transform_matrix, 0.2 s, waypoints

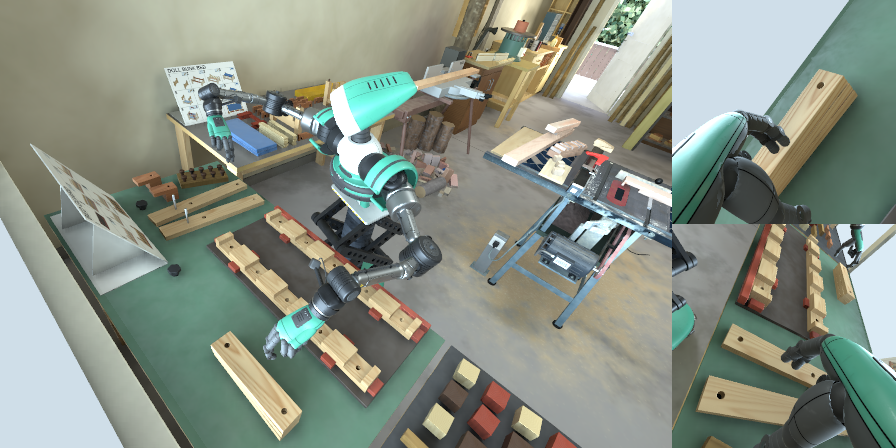R 503 -289 167, 1 2 -100, -1 100 2, 93, tips 15 -7 124, 24 101 126, 6 101 125, -10 40 66, -21 39 60. L 616 520 107, 5 7 -100, -100 8 -5, 67, tips 15 -6 125, 24 -88 125, 6 -88 125, -10 -41 66, -22 -39 59. Base. Camera 830 851 849, -49 -58 -65, -84 52 16
right matrix: -1.000 -0.008 0.007 0.503 -0.008 1.000 0.017 -0.289 -0.007 0.017 -1.000 0.167; gripper: 0.093; thumb: 0.015 -0.007 0.124; index: 0.024 0.101 0.126; middle: 0.006 0.101 0.125; ring: -0.010 0.040 0.066; little: -0.021 0.039 0.060
left matrix: -0.075 -0.996 0.054 0.616 -0.995 0.079 0.067 0.520 -0.071 -0.049 -0.996 0.107; gripper: 0.067; thumb: 0.015 -0.006 0.125; index: 0.024 -0.088 0.125; middle: 0.006 -0.088 0.125; ring: -0.010 -0.041 0.066; little: -0.022 -0.039 0.059
base: 0.000 0.000 0.000

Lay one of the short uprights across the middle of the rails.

right matrix: -1.000 -0.004 0.006 0.505 -0.004 1.000 0.007 -0.293 -0.006 0.007 -1.000 0.167; thumb: 0.015 -0.006 0.125; index: 0.024 0.100 0.126
left matrix: 0.095 -0.995 0.030 0.663 -0.995 -0.093 0.047 0.524 -0.044 -0.035 -0.998 0.111; index: 0.024 -0.087 0.125; little: -0.021 -0.039 0.059
